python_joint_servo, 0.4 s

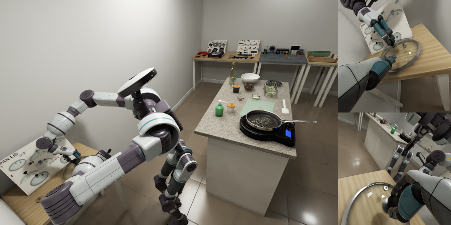R joints 117 36 -112 82 127 -93 -125, 676 -196 944, 0 -2 -100, -96 27 0, 32, tips 20 30 153, 34 83 154, 8 81 154. L joints 114 27 -122 129 27 -68 102, 528 -58 860, 3 -2 -100, -93 37 -4, 35, tips 72 -128 91, 37 -177 119, 6 -190 125. Torso joints 480. Base. Camera 161 872 1861, -21 -82 -54, -95 31 -10
right.servo_j([2.045, 0.632, -1.950, 1.423, 2.218, -1.622, -2.179])
right.gripper.move(0.032)
right.move_thumb(0.020, 0.030, 0.153)
right.move_index(0.034, 0.083, 0.154)
right.move_middle(0.008, 0.081, 0.154)
left.servo_j([1.982, 0.465, -2.125, 2.247, 0.465, -1.183, 1.783])
left.gripper.move(0.035)
left.move_thumb(0.072, -0.128, 0.091)
left.move_index(0.037, -0.177, 0.119)
left.move_middle(0.006, -0.190, 0.125)
torso.move(0.480)
base.move(0.000, 0.000, 0.000)

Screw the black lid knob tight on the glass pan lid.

right.servo_j([2.064, 0.840, -1.962, 1.587, 2.316, -1.125, -1.500])
right.gripper.move(0.017)
right.move_thumb(0.025, 0.062, 0.143)
right.move_index(0.032, 0.068, 0.150)
right.move_middle(0.008, 0.068, 0.149)
left.servo_j([1.991, 0.456, -2.126, 2.233, 0.513, -1.166, 1.760])
left.gripper.move(0.033)
left.move_index(0.038, -0.173, 0.124)
left.move_middle(0.007, -0.189, 0.126)
